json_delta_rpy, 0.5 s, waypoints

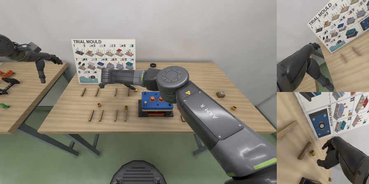R 576 29 57, -2 -64 -77, 100 -3 -1, 27, tips 15 18 124, 15 76 125, 6 44 74, -10 40 66, -21 39 60. L 520 441 203, 1 0 -100, -100 -1 -1, 96, tips 15 31 112, 21 -123 112, 4 -124 113, -13 -124 110, -29 -120 89. Base. Head 0 46. Camera 91 4 528, 67 0 -74, 0 -100 0

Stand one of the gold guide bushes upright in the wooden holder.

{"right": {"position": {"x": -0.9, "y": 1.1, "z": -12.5}, "rotation": {"roll": -0.1, "pitch": -0.6, "yaw": -0.7}, "thumb": {"thumb_x": 0.4, "thumb_y": -0.7, "thumb_z": 0.3}, "index": {"index_x": -0.1, "index_y": 0.2, "index_z": 0.0}, "middle": {"middle_x": 0.0, "middle_y": 0.0, "middle_z": -0.1}, "ring": {"ring_x": -0.1, "ring_y": -0.2, "ring_z": 0.6}, "little": {"little_x": 0.4, "little_y": -0.7, "little_z": 0.0}}, "left": {"position": {"x": 0.1, "y": -0.4, "z": 0.6}, "thumb": {"thumb_x": 0.1, "thumb_y": -0.3, "thumb_z": -0.4}, "index": {"index_x": 0.0, "index_y": 0.0, "index_z": 0.2}, "middle": {"middle_x": 0.0, "middle_y": -0.6, "middle_z": -0.7}, "ring": {"ring_x": 0.0, "ring_y": 0.0, "ring_z": -0.1}, "little": {"little_x": -0.5, "little_y": 0.0, "little_z": -0.9}}}
